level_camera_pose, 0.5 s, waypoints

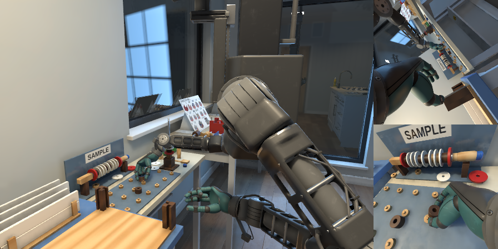R -224 535 1173, -4 72 -69, -89 29 35, 21, tips 15 22 124, 16 73 125, 6 43 75, -10 40 66. L 11 428 745, -100 2 -8, 8 1 -100, 45, tips 15 -17 124, 24 -77 126, 7 -77 125, -10 -40 66. Base. Camera 557, 0 22 98, 100 0 0
R444634543496572431411529535021t500500500i500500500m500500500r500500500 L503607436400502492508501400045t500500500i500500500m500500500r500500500 B500500500

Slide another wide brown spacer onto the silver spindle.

R444633543496572431411529535012t499507500i499496500r500500499
